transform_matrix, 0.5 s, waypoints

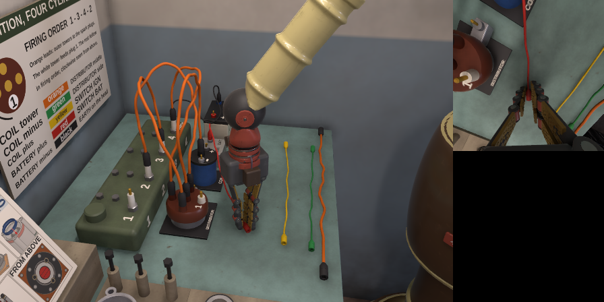R 506 -341 820, 0 3 -100, -96 28 1, 12. Base. Camera 969 184 1471, -51 -65 -55, -78 62 0
matrix: -0.280 -0.960 0.003 0.506 -0.959 0.280 0.032 -0.341 -0.031 0.006 -0.999 0.820; gripper: 0.012
base: 0.000 0.000 0.000

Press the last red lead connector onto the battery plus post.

matrix: -0.279 -0.960 0.008 0.507 -0.960 0.279 0.032 -0.341 -0.033 0.001 -0.999 0.824; gripper: 0.008
